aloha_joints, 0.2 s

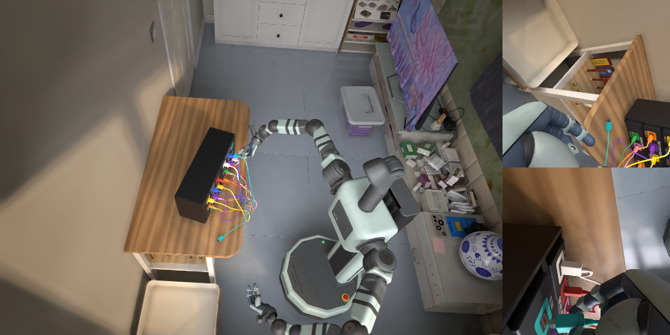R joints 116 99 44 72 30 -38 76, 432 -599 111, 98 20 -7, -12 27 -96, 0, tips 8 31 103, 19 48 106, 5 37 52, -9 36 47. L joints 100 49 40 86 -22 -34 54, 557 134 186, -1 -98 18, -49 16 85, 15, tips 12 -20 105, 13 -59 106, 6 -37 62, -8 -34 55. Torso joints 714. Base. Camera 734 459 1658, -19 -52 -83, -96 26 5
[1.747, 0.850, 0.697, 1.508, -0.379, -0.599, 0.945, 0.19, 0.012, -0.020, 0.105, 0.013, -0.059, 0.106, 0.006, -0.037, 0.062, -0.008, -0.034, 0.055, 2.026, 1.737, 0.765, 1.252, 0.522, -0.669, 1.329, 0.00, 0.008, 0.031, 0.103, 0.019, 0.048, 0.106, 0.005, 0.037, 0.052, -0.009, 0.036, 0.047, 0.714, 0.000, 0.000, 0.000]

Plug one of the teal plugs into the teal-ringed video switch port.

[1.746, 0.849, 0.698, 1.505, -0.379, -0.600, 0.947, 0.19, 0.012, -0.020, 0.105, 0.013, -0.059, 0.106, 0.006, -0.037, 0.063, -0.008, -0.034, 0.056, 2.023, 1.743, 0.773, 1.258, 0.529, -0.665, 1.322, 0.01, 0.016, 0.043, 0.099, 0.017, 0.031, 0.099, 0.005, 0.037, 0.052, -0.009, 0.036, 0.047, 0.714, 0.000, 0.000, 0.000]
